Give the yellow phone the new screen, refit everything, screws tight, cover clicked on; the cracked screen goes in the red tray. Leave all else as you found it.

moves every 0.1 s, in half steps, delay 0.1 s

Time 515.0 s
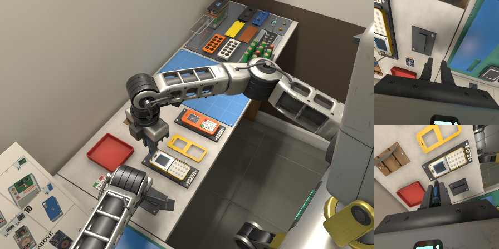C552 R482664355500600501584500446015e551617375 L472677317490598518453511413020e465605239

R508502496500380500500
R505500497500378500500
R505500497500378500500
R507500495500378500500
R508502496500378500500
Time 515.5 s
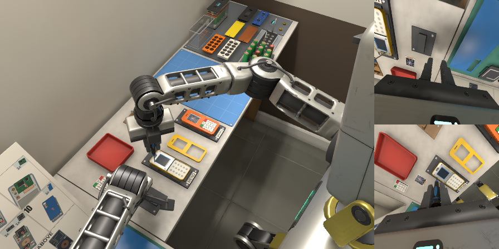C552 R484664353500600500586500552015e552618377 L472677317490598518453511413020e465605239

R508500496500378500500
R507500495500378500500
R507500495500378500500
R507502495500378500500
R507500495500378500500
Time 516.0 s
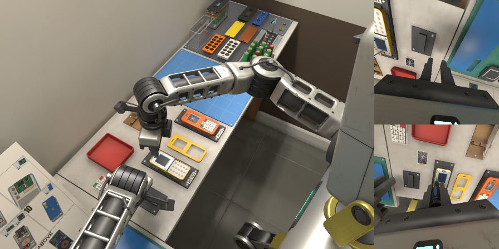C552 R486664352500600500479500598015e553618378 L472677317490598518453511413020e465605239

R508500493500378500500
R509500495500378500500
R509500495500378500500
R508500496500380500500
R508502496500380500500
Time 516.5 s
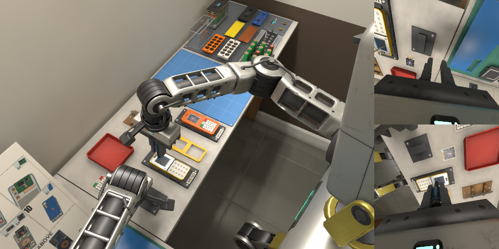C552 R488664351500600500406500535015e554619380 L472677317490598518453511413020e465605239

R508502496500378500500
R508500496500378500500
R508500496500378500500
R508500496501378498500
R508500496501378498500
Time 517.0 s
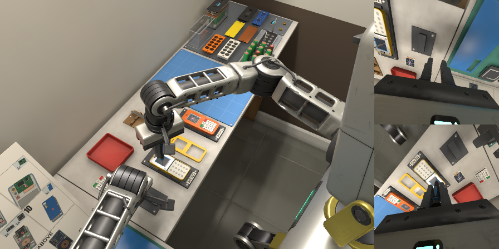C552 R490664350500600500428500431015e555619381 L472677317490598518453511413020e465605239

R508500493500378500500
R508502496500378500500
R507502498500386500500
R504500498500428500500
R501500498500472500500
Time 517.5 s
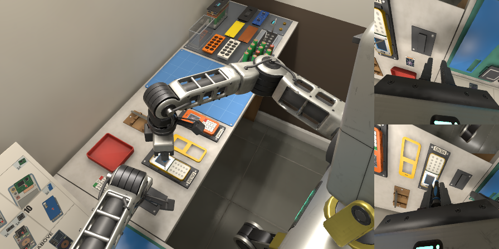C552 R492664349500600500517500401015e556620381 L472677317490598518453511413020e465605239

hold
hold
R500502500
R500504500
R502506501
R502506501500508500500
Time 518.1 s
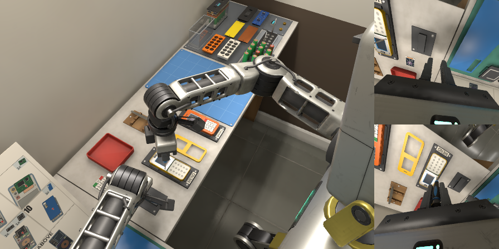C552 R492665349500600500519500402015e556620382 L472677317490598518453511413020e465605239

R501506498500548500500
R500506497500592500500
R500506497498614499500
R498506499498620499500
R498506499500620500500
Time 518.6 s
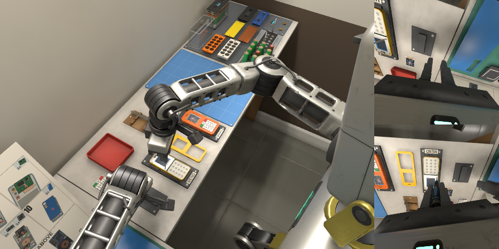C552 R492665348500600500455500411015e556620382 L472677317490598518453511413020e465605239

R498506499500620500500
R497506500500620500500
R497506500500620500500
R497506500500620500500
R498506503500620500500
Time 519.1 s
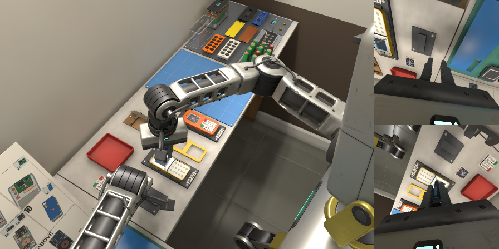C552 R492665348500600500400500498015e555619381 L472677317490598518453511413020e465605239

R498506503500620500500
R498506503501620498500
R499506504501620498500
R499506504501620498500
R502506504500620500500
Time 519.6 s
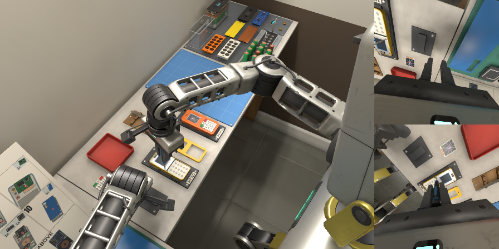C552 R491665348499600499452500588015e555619381 L472677317490598518453511413020e465605239

R502506504501620498500
R502506504501618498500
R502506504501618498500
R503506502501620498500
R503506502500620497500e500508500
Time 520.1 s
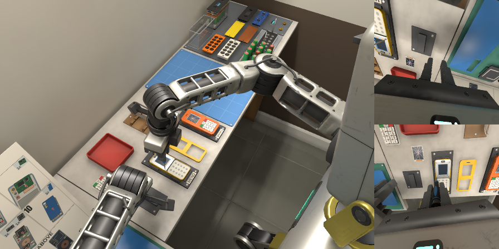C552 R491665349499600500555501584015e556618381 L472677317490598518453511413020e465605239

R503506502500620497500
R503506502500620497500
R504506501501620498500
R504506501501620498500
R503506500500620500500
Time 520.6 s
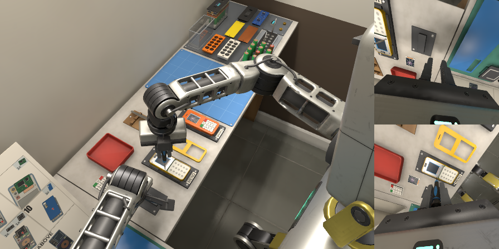C552 R492665349499600500600501490015e556618382 L472677317490598518453511413020e465605239

R503506500498612499500
R503506500500572497500
hold
R501506498501506498500
hold
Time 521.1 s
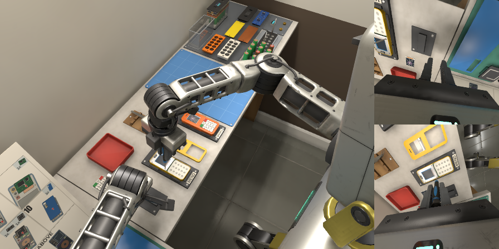C552 R492665349500600500574500433015e556618382 L472677317490598518453511413020e465605239

hold
R502500501
R502496501498492499500
R499494502500452500500
R497496500500408500500
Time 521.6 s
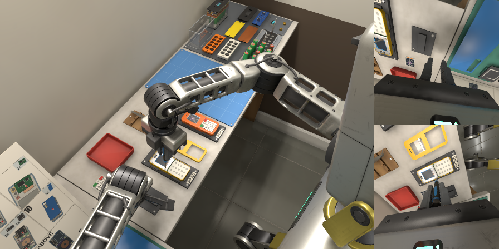C552 R492665349500600500582500443015e556618382 L472677317490598518453511413020e465605239

R497498500500386500500
R499500502500382500500
R500500500500380500500
R498500499500380500500
R497500498500382500500
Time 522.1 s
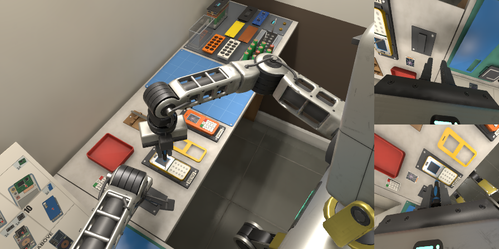C552 R492664349500600500589500546015e556618381 L472677317490598518453511413020e465605239

R498500499500382500500
R498500499500380500500
R498500499499380502500
R500500497499382502500
R500500497500382500500
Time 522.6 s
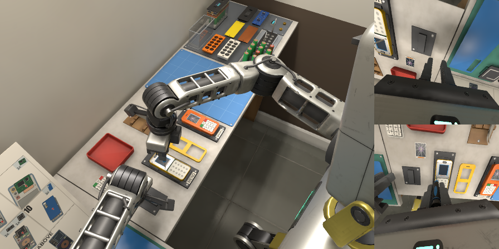C552 R491664349500600500501500600015e555619381 L472677317490598518453511413020e465605239

R501500498500380500500
R501500498500380500500
R501500498500382500500
R501500498500382500500
R501500498500380500500
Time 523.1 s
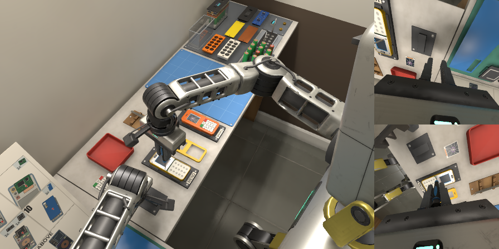C552 R491664348500600500412500547015e555620381 L472677317490598518453511413020e465605239

R503500500500380500500
R503500500500380500500
R503500500500382500500
R502500501500382500500
R502500501500380500500
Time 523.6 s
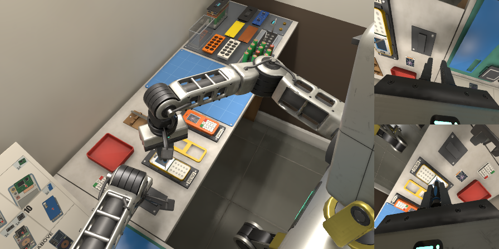C552 R492664348500600500418500443015e555620381 L472677317490598518453511413020e465605239

R502500501500380500500
R502500501500382500500
R500500503500382500500
R500500503500388500500
R500500503500430500500
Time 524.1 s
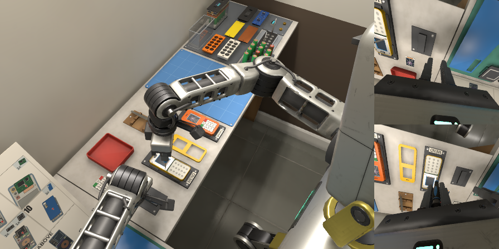C552 R492664349500600500512500401015e556620382 L472677317490598518453511413020e465605239

R500500500500474500500
hold
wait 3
R500502500
R500504500
R500508500
